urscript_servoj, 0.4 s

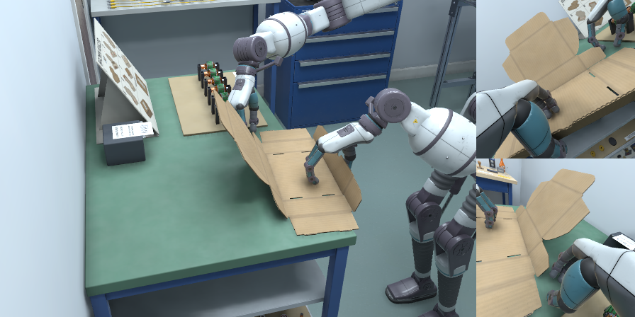R joints 60 42 -58 86 79 -54 -6, 734 -153 904, -15 19 -97, 77 64 0, 25, tips 22 35 153, 34 80 155, 9 80 154. L joints 19 22 -23 122 6 -80 28, 593 131 898, 11 0 -99, -99 7 -11, 60, tips 21 -18 153, 34 -99 155, 9 -97 154. Torso joints 552. Base. Camera 1107 1102 1656, -22 -81 -55, -96 26 0
servoj([1.0421, 0.7370, -1.0078, 1.4942, 1.3712, -0.9394, -0.1057]) # right
rq_move(202) # right
set_thumb([0.022, 0.035, 0.153]) # right
set_index([0.034, 0.080, 0.155]) # right
set_middle([0.009, 0.080, 0.154]) # right
servoj([0.3325, 0.3904, -0.4045, 2.1240, 0.0975, -1.3966, 0.4833]) # left
rq_move(127) # left
set_thumb([0.021, -0.018, 0.153]) # left
set_index([0.034, -0.099, 0.155]) # left
set_middle([0.009, -0.097, 0.154]) # left
set_torso([0.552])
set_base([0.000, 0.000, 0.0000])

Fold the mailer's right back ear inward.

servoj([0.9777, 0.7874, -0.9938, 1.6515, 1.3316, -0.8413, 0.0212]) # right
rq_move(234) # right
set_thumb([0.022, 0.047, 0.150]) # right
set_index([0.033, 0.074, 0.153]) # right
set_middle([0.009, 0.074, 0.153]) # right
servoj([0.3399, 0.3886, -0.4021, 2.1017, 0.1199, -1.4070, 0.4780]) # left
rq_move(125) # left
set_thumb([0.021, -0.019, 0.153]) # left
set_index([0.034, -0.094, 0.154]) # left
set_middle([0.009, -0.105, 0.157]) # left
set_torso([0.551])
